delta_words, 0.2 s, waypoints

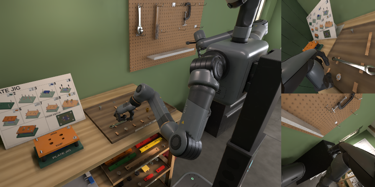R 486 390 1393, 30 93 21, 27 -29 92, 96, tips 17 -13 122, 29 106 123, 6 107 125, -18 107 121. L -84 608 773, -1 100 0, 100 1 7, 11, tips 17 -27 108, 26 -66 109, 6 -44 75, -13 -40 66. Base. Camera 687, 1 49 87, 100 -1 0

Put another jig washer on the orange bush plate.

R left 1t500500500i500500500m500500500r500500500 L right 8 down 26 away 2 ccw 3 close 1t500500500i500500500m500500500r500500500 B500500500
